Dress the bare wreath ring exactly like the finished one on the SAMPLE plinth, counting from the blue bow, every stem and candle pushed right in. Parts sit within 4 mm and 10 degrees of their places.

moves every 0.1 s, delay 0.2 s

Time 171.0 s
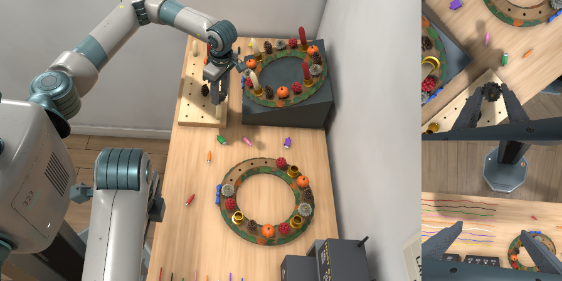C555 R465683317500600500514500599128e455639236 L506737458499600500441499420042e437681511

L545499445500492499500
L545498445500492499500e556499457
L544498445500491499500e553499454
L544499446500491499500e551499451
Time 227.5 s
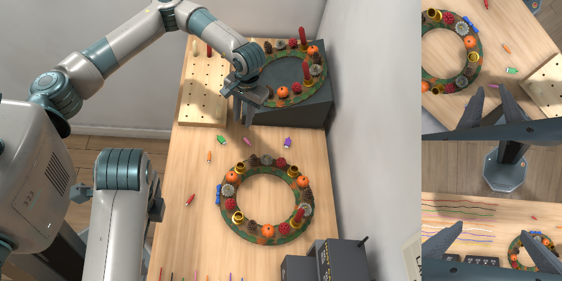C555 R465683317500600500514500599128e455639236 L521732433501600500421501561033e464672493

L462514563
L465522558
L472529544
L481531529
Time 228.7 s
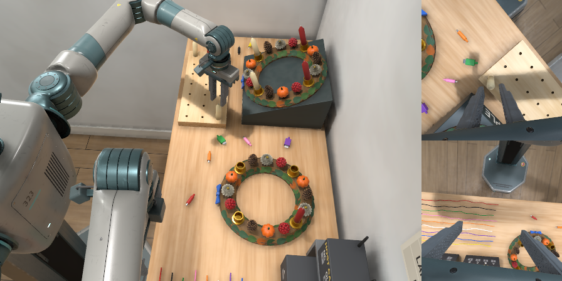C555 R465683317500600500514500599128e455639236 L503744463500600500421500561033e433679512

L499498498
hold
L499498498
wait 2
L500519499
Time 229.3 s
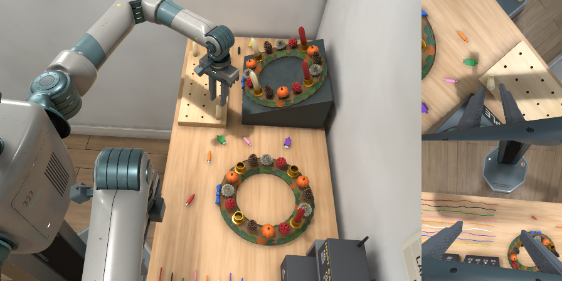C555 R465683317500600500514500599128e455639236 L503744463500600500421500561033e434679512

L500537499
L500543499e505507499
L499536499e504505499
L499523499e503502500
L498514499
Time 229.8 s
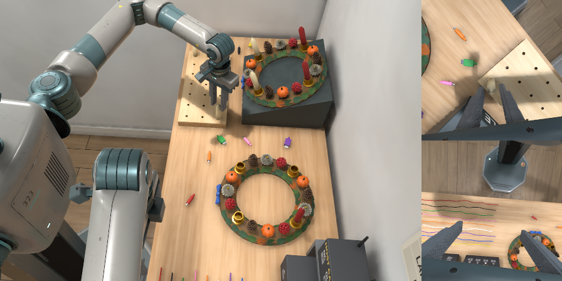C555 R465683317500600500514500599128e455639236 L503751463500600500421500561033e434681512

hold
L499502499
hold
hold
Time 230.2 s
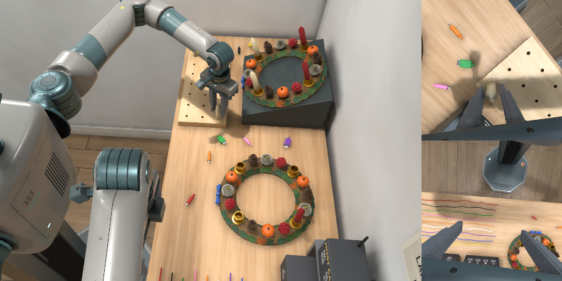C555 R465683317500600500514500599128e455639236 L503759463500600500421500561033e434682512

hold
L499499499500500500467
hold
hold
hold
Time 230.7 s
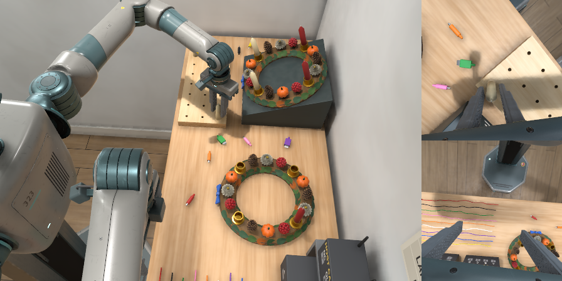C555 R465683317500600500514500599128e455639236 L503760463500600500421500561031e434682512

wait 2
L499482499
L499465498
L500447490
L501441479
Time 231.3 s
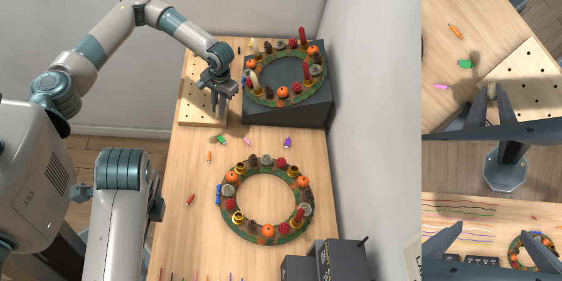C555 R465683317500600500514500599128e455639236 L504758463500600500421500561019e435682512

L504445463
L506455449e539483480
L507467438
L508477432
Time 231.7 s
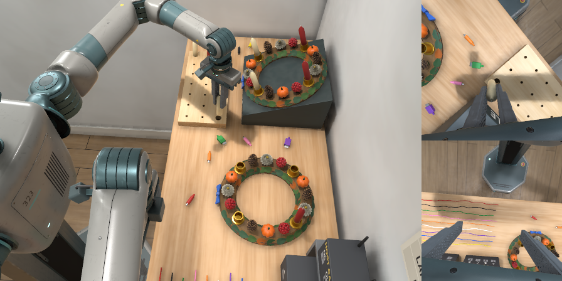C555 R465683317500600500514500599128e455639236 L504741456500600500421500561019e437678511

L509484428
L508490427
L508494426e553490457
L508497426e552490453
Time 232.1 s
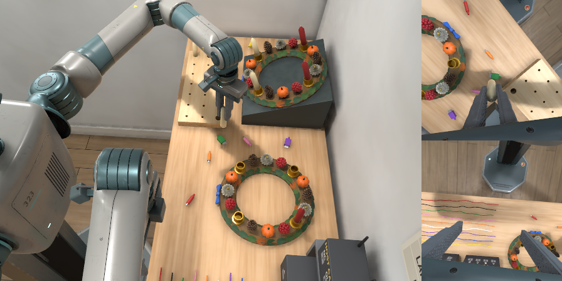C555 R465683317500600500514500599128e455639236 L508733435500600501421500561019e452674502

L509498426e550490450
L509498425
L509498426
L509498426
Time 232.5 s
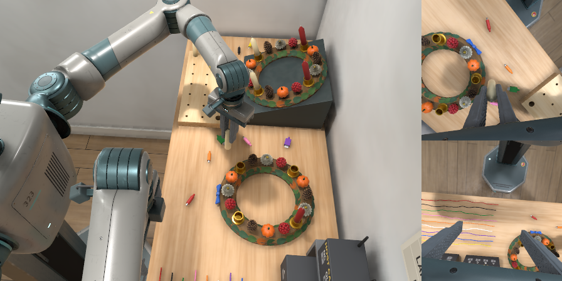C555 R465683317500600500514500599128e455639236 L511733412500600501421499561019e469670488

L509499426
L509500426
L509500426e534496434
L508501428e529496436
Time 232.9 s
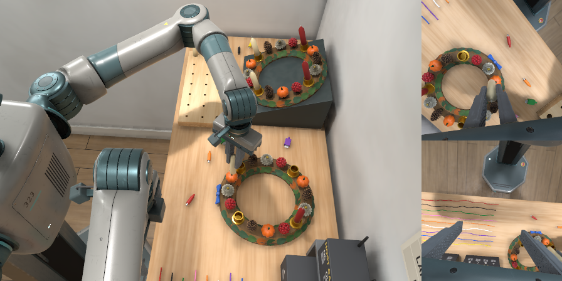C555 R465683316500600500514500599128e455639236 L514732389499600501421499561019e483668470

L506505438
L505509453
L502508471
L501505486
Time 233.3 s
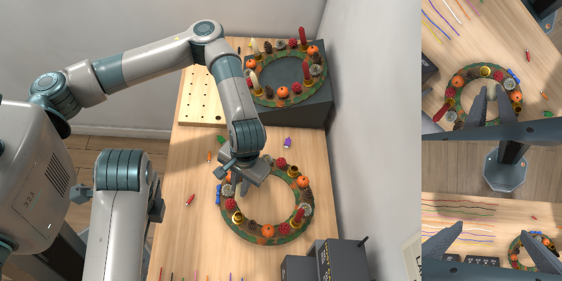C555 R465683316500600500514500599128e455639236 L517734367499600501421499561019e493667450

hold
hold
hold
hold
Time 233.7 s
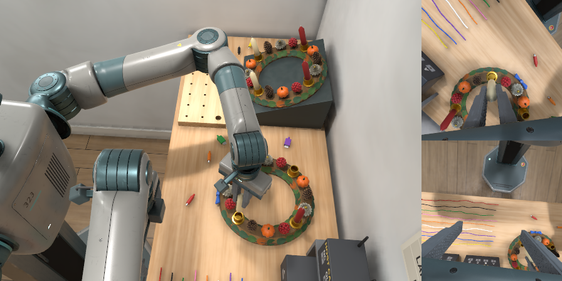C555 R465683316500600500514500599128e455639236 L518736362500600500421500561019e495668444

hold
hold
L499499502
hold
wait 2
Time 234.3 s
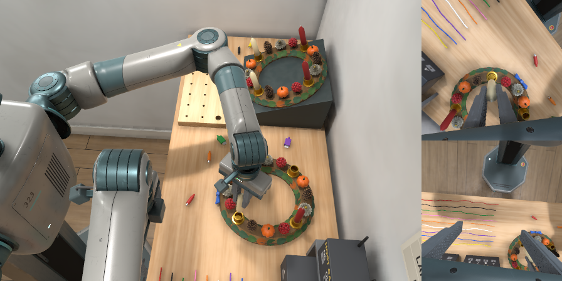C555 R465683316500600500514500599128e455639236 L518736362500600500421500561019e495668444

hold
L498513500
L498525500
L498531500
L499528500
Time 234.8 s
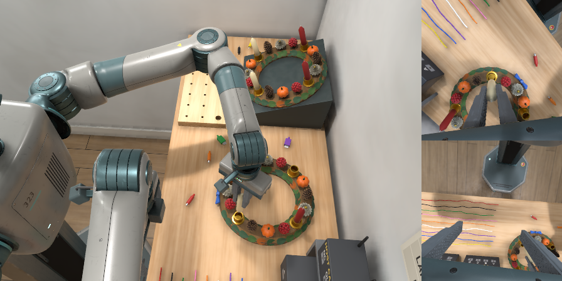C555 R465683316500600500514500599128e455639236 L518737362500600500421500561019e495669444

L499522500
L499517500
L499510500
hold
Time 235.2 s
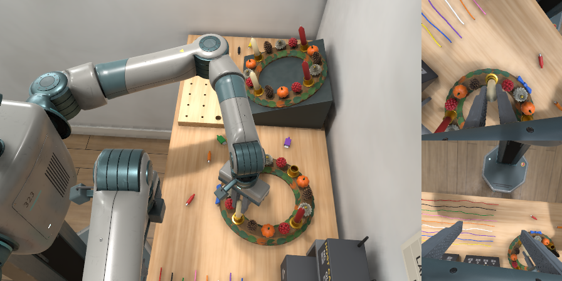C555 R465683316500600500514500599128e455639236 L518746362500600500421500561019e495674444

hold
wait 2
L498505500
L499511500
L499514500
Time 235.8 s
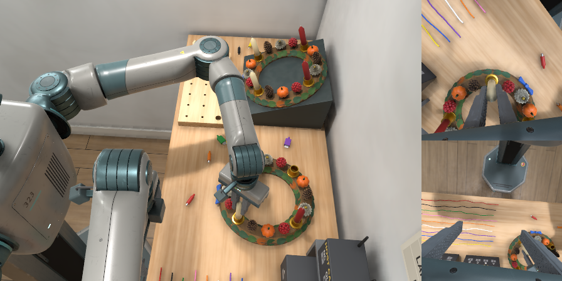C555 R465683316500600500514500599128e455639236 L518748362500600500421500561019e495676444

L499512500
L499508500
hold
hold
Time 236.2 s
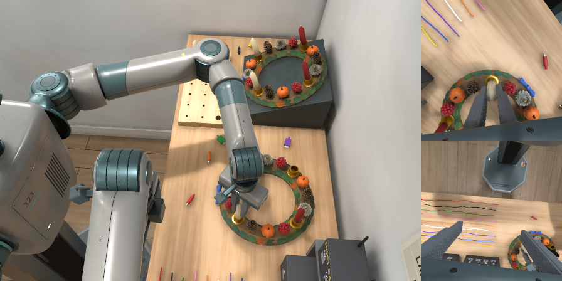C555 R465683316500600500514500599128e455639236 L518752362500600500421500561019e496678444

hold
hold
L499501500500500500514
L499499500
hold
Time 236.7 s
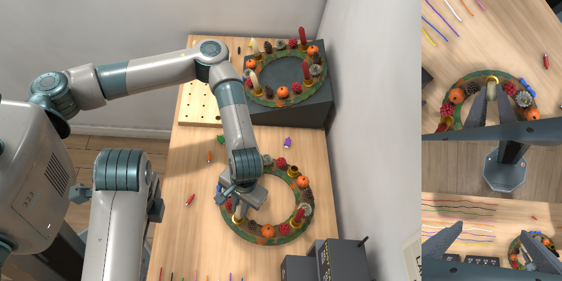C555 R465683316500600500514500599128e455639236 L518752362500600500421500561019e496678444

L498495500
L498488501
L498477501
L499459500e499477499
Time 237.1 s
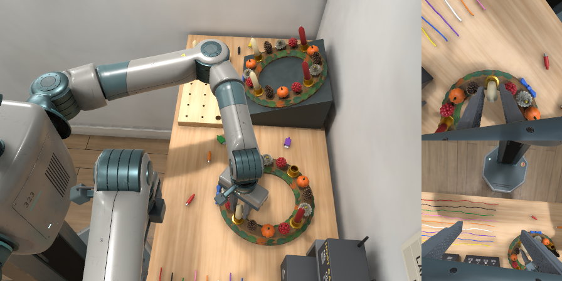C555 R465683316500600500514500599128e455639236 L518753362500600500421500561033e496678444

L499445503500499500500e497467501
L497447519500497500500
L494458539500495500500
L491475557500493500500
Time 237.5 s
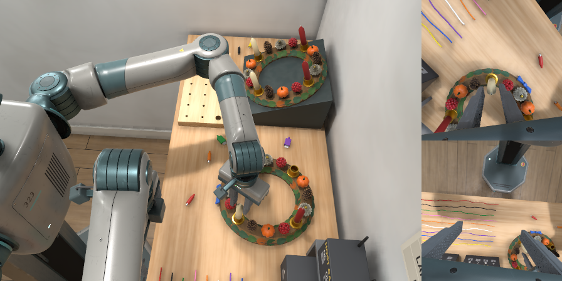C555 R465683316500600500514500599128e455639236 L518743362500600500421500561033e495672444

L490488568500493500500
L490496573500492501500
L490499574500492501500
L490499574501492501500
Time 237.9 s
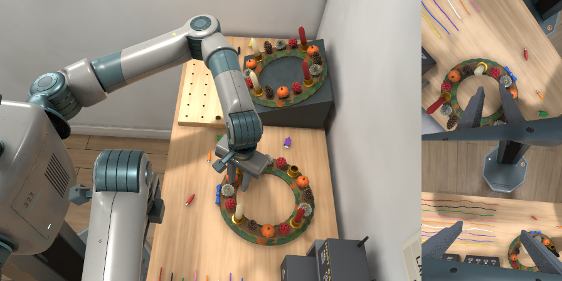C555 R465683316500600500514500599128e455639236 L516732376501600500417501556033e489667458

L489499573501492500500e461504555
L489499573501492500500e458504553
L489499573500492500500e454504552
L489499574500492500500
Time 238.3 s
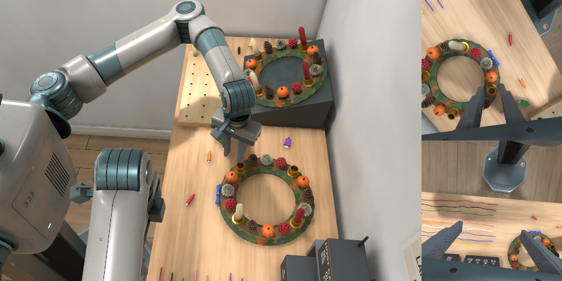C555 R465683317500600500514500599128e455639236 L513732400500600500413500549033e478669477

L490499574500492500500
L490499573501492500500
L489499573501492501500
L489499573501492501500
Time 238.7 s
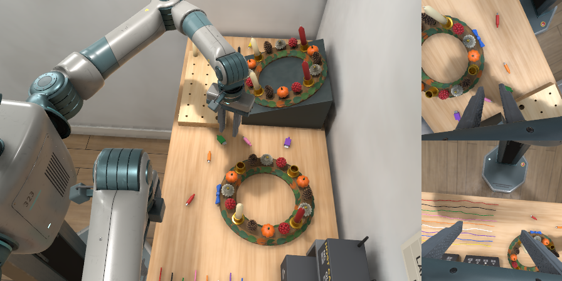C555 R465683317500600500514500599128e455639236 L510732423501600499409501541033e462671494

L489499573501492500500
L490499573501492500500
L490499573501492500500
L490498573501492500500
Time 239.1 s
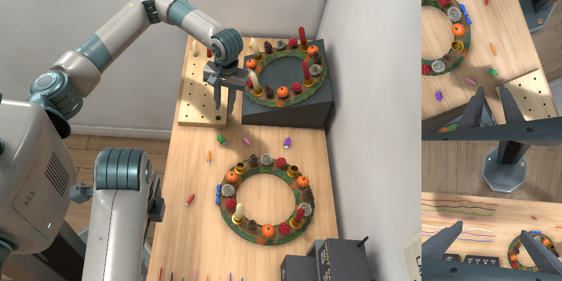C555 R465683317500600500514500599128e455639236 L507732447500600499405500532033e446674506

L489499573501492500500
L489499573501492500500
L489499573501492500500
L489498573501492500500
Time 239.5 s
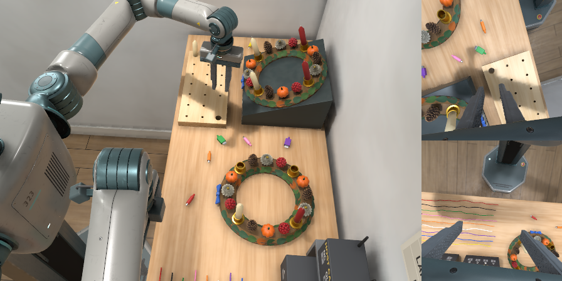C555 R465683317500600500514500599128e455639236 L505732470500600499403500524033e432677513

L489498573501492500500
L490499573501492500500
L490499573501492500500
L489499573501492500500
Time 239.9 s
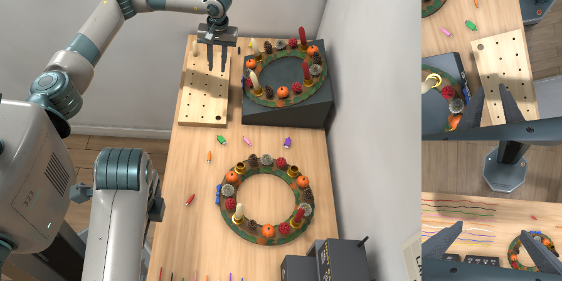C555 R465683317500600500514500599128e455639236 L502732493500600499401500516033e421679517

L489500573501492500500
L489502573501492499500
L490505572501492499500
L490513570501492500500
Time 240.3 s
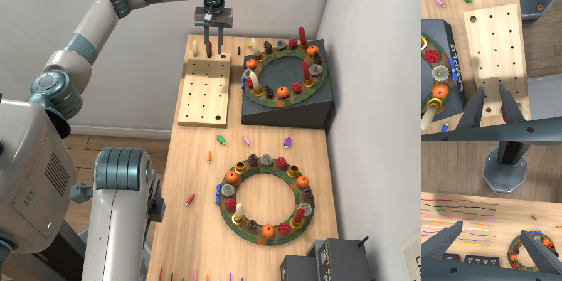C555 R465683317500600500514500599128e455639236 L499732514500600499400500508033e415680518

L491521565501492500500
L493529550
L495531533
L497523517
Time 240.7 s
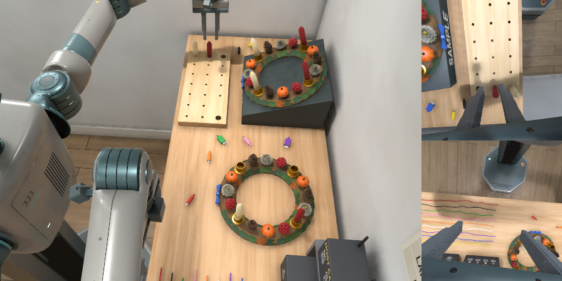C555 R465683317500600500514500599128e455639236 L496736539500600499400500498033e415680518

hold
hold
hold
hold
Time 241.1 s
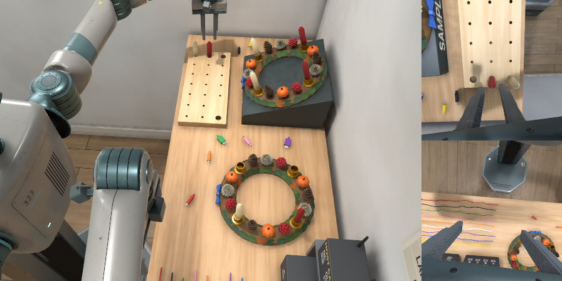C555 R465683317500600500514500599128e455639236 L495744548500600499400500496033e415681518

L499499499
hold
hold
L499498497
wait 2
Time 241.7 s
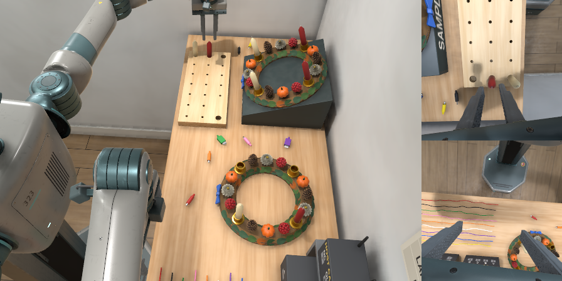C555 R465683317500600500514500599128e455639236 L495744548500600500400500496033e415681518

hold
hold
L498519499
L498536499
L498543499
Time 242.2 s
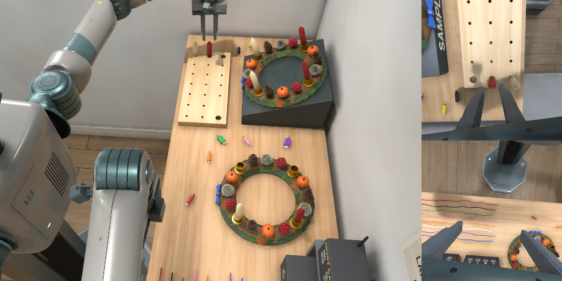C555 R465683317500600500514500599128e455639236 L495744548500600500400500496033e415681518

L498535500
L498523499
L499513499
L499506499
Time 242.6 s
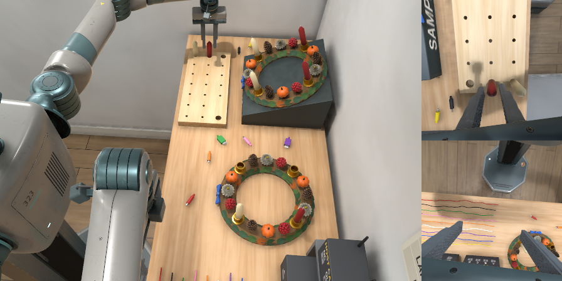C555 R465683317500600500514500599128e455639236 L495756548500600500400500496033e415682518

L499502499
hold
hold
hold
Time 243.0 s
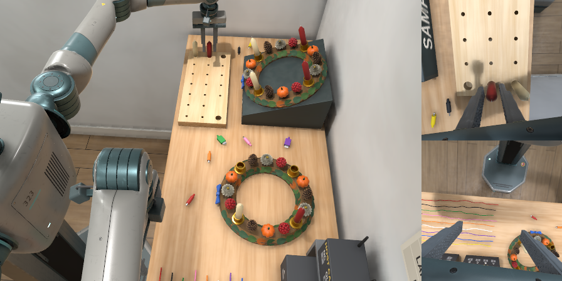C555 R465683317500600500514500599128e455639236 L495759548500600500400500496033e415682518

L499498499501500500467
hold
hold
hold
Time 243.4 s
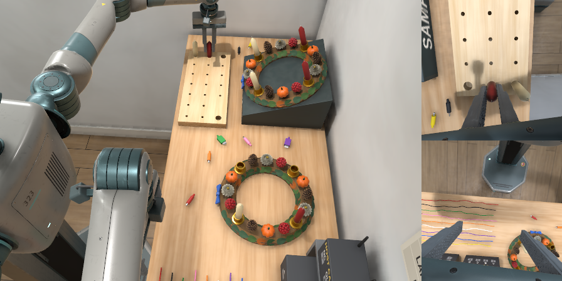C555 R465683317500600500514500599128e455639236 L495760548500600500400500496022e415682518

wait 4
L498498500
hold
hold
hold
L499482499
L499465499
L499445499
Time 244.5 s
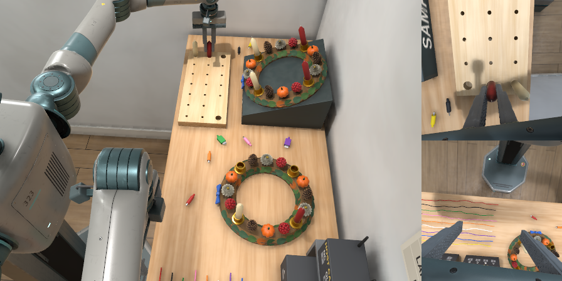C555 R465683317500600500514500599128e455639236 L495760548500600500400500496019e415682518

L499433498
L499427496
L501426493500501500500
L506429484500502500500
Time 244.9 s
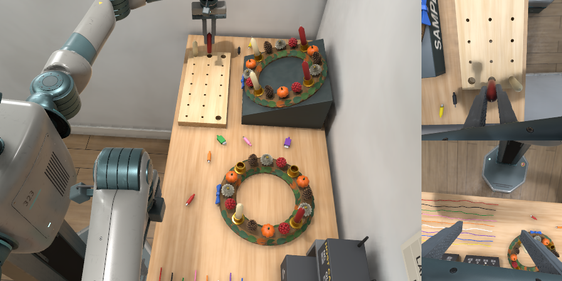C555 R465683317500600500514500599128e455639236 L495746548500600500400500496019e414681518

L512434473500503500500
L518443460
L522451451500502501500
L526461443500503501500
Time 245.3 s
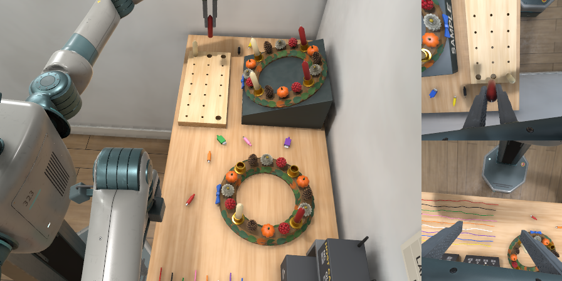C555 R465683317500600500514500599128e455639236 L497724544501600500400501497019e418679517

L528468439e532488488
L529476436500503500500e531489489
L530480435
L530485433499502500500
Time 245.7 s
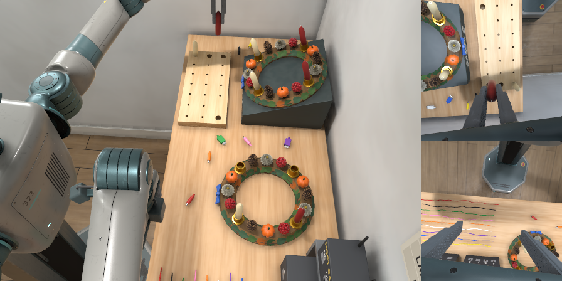C555 R465683317500600500514500599128e455639236 L505711528500600501400500500019e427676515

L531489432499502500500
L531492432499503500500
L531494432e539492479
L531496432499503500500e536488478
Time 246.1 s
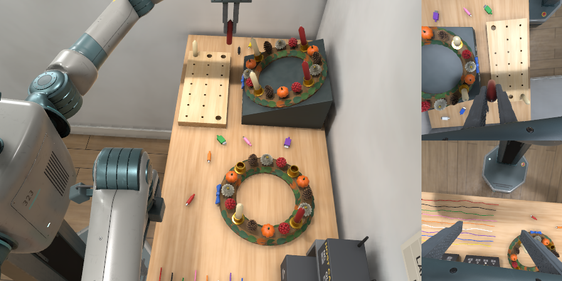C555 R465683317500600500514500599128e455639236 L514705508500600501400500502019e437673511

L531497432e536482476
L531497432500502500500e538480473
L531498432500502499500e539483471
L531499432500503499500e537481469
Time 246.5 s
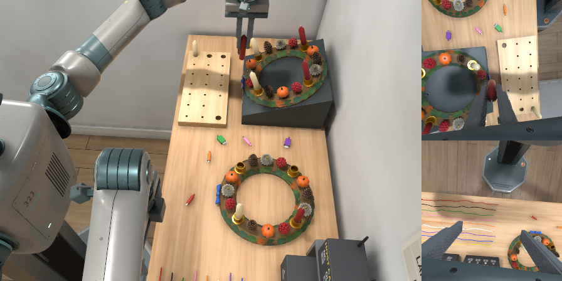C555 R465683317500600500514500599128e455639236 L525705486500600500400500505019e448670504

L531499432e537482466
L531499432499503499500
L531500433
L531503433500503500500
